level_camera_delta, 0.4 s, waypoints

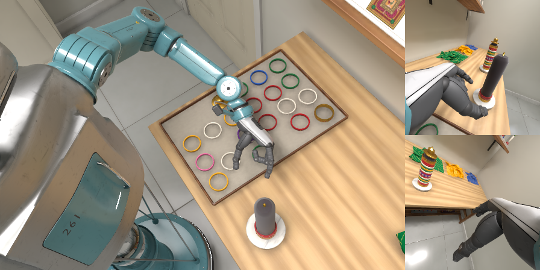R -98 814 -210, 0 100 0, 97 0 -24, 96, tips 15 -12 123, 21 106 124, 4 106 125. L -17 962 400, -27 60 -75, -94 0 34, 47, tips 15 -4 124, 15 -88 126, 6 -44 74. Base. Camera 1119, -14 87 47, 99 15 0

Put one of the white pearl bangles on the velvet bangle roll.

R500500500 L435607602500502500499t500500500i500500500m500500500
